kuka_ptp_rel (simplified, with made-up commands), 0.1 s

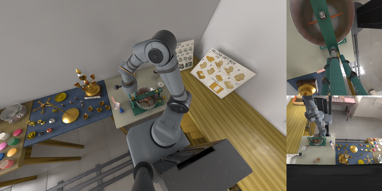R joints 52 -93 24 120 -11 42 93, 393 80 164, 0 0 -100, -89 -46 0, 39. Torso joints 800. Base. Head -22 58. Camera 4 143 820, 49 -20 -85, -37 -93 0

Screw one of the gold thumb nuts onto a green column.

PTP_REL {A1 4.01, A2 -3.34, A3 2.04, A4 -2.18, A5 0.72, A6 0.15, A7 -14.14}
SET_torso({t1 5.4})
